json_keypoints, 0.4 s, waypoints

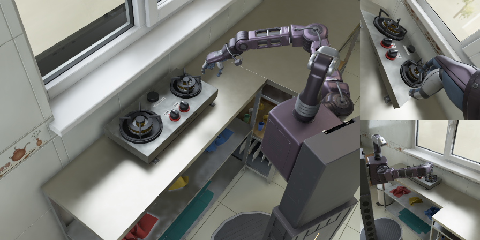R 564 1 179, 6 7 -100, 56 82 10, 32, tips 13 9 105, 13 70 106, 6 37 62, -8 34 53, -18 33 49. Base. Camera -467 675 1232, 60 -31 -74, -45 -89 0
{"arm": {"points": [556.5, -8.1, 298.1, 549.1, -20.7, 176.1, 578.3, 22.3, 181.1], "thumb": [12.5, 8.6, 104.5], "index": [13.0, 70.4, 105.6], "middle": [5.6, 36.6, 62.1], "ring": [-8.5, 33.6, 53.4], "little": [-18.1, 32.7, 49.4]}, "base": [0.0, 0.0, 0.000]}

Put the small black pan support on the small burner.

{"arm": {"points": [503.5, -26.9, 304.5, 485.3, -44.5, 184.4, 522.0, -7.8, 184.6], "thumb": [12.8, 8.7, 104.5], "index": [13.0, 70.7, 105.6], "middle": [5.6, 37.1, 61.5], "ring": [-8.4, 33.6, 55.7], "little": [-17.7, 32.4, 49.4]}}
